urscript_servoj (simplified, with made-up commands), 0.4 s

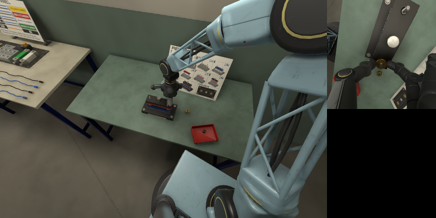R joints -30 28 28 116 -20 40 36, 408 455 142, 0 0 -100, 83 56 0, 24, tips 0 -25 175, 30 117 164, 0 22 177, -30 117 164. Torso joints 486. Camera -3 239 821, 43 27 -86, 53 -85 0
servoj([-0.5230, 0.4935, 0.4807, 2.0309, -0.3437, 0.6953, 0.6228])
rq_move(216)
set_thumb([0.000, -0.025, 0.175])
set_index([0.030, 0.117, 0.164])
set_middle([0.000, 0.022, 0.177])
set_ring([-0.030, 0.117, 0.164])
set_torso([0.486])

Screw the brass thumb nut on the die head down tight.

servoj([-0.6697, 0.4643, 0.2991, 2.0313, -0.2065, 0.6729, 1.2897])
rq_move(240)
set_thumb([0.000, -0.014, 0.172])
set_index([0.030, 0.108, 0.170])
set_middle([0.000, 0.006, 0.172])
set_ring([-0.030, 0.108, 0.171])
